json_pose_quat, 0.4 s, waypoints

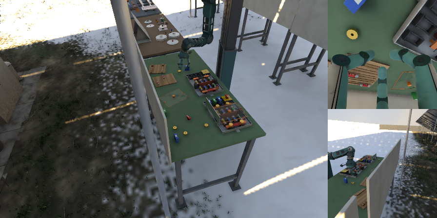R 307 146 940, 10 22 -97, -23 95 19, 34, tips 0 -25 153, 22 13 152, -22 13 153. Base. Camera 409 1679 1890, 6 -72 -69, -100 1 -9
{"arm": {"position": [0.307, 0.146, 0.940], "rotation": [0.061, -0.110, 0.987, 0.103], "gripper": 0.034, "thumb": [0.000, -0.025, 0.153], "index": [0.022, 0.013, 0.152], "middle": [-0.022, 0.013, 0.153]}, "base": [0.000, 0.000, 0.000]}

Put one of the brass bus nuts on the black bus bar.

{"arm": {"position": [0.337, 0.085, 0.903], "rotation": [-0.020, -0.237, 0.969, 0.065], "index": [0.021, 0.012, 0.152], "middle": [-0.021, 0.012, 0.152]}}
